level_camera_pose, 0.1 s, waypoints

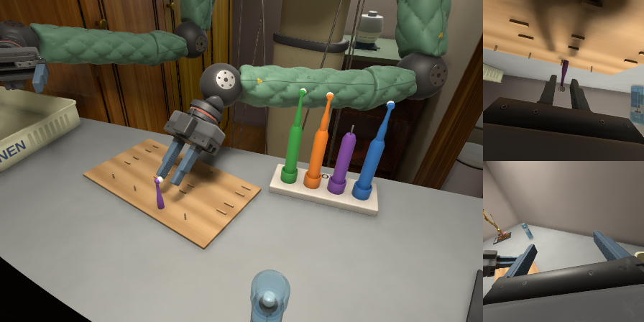R -415 202 487, 37 13 -92, -93 0 -37, 110. L -127 353 448, -45 63 -63, 81 0 -58, 27. Camera 419, 2 58 82, 100 -3 0
R396550372537513408407500463110 L468588362455563437581500442027

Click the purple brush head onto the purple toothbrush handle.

R396551372 L465593358455564437581500442027
